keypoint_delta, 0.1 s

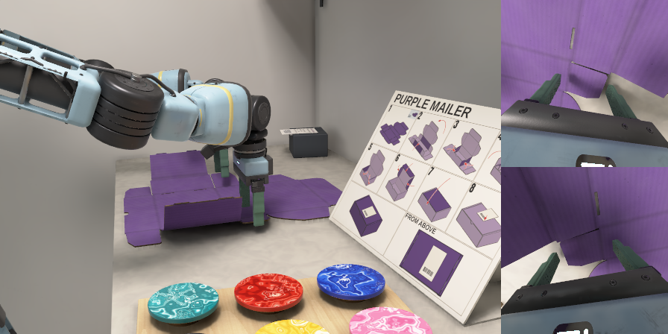R -12 365 997, -1 100 3, -25 -3 97, 100. L -91 359 1298, 2 99 -11, -24 11 96, 84. Base. Camera 397, -1 26 96, 100 4 0

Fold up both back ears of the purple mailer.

R501521497499501503499499503 L496509514511509463509477469 B500500500
